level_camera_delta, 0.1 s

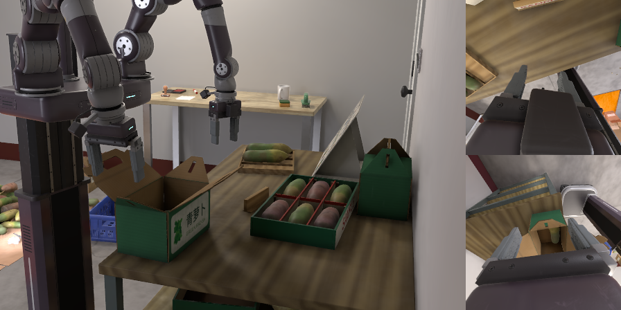R -243 351 1107, 7 98 16, -93 0 37, 94. L -20 408 1652, -1 100 0, -78 -1 -63, 64. Base. Camera 599, 0 27 96, 100 -2 0

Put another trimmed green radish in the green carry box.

R500500500500500500500 L521507550501483499500 B500500500
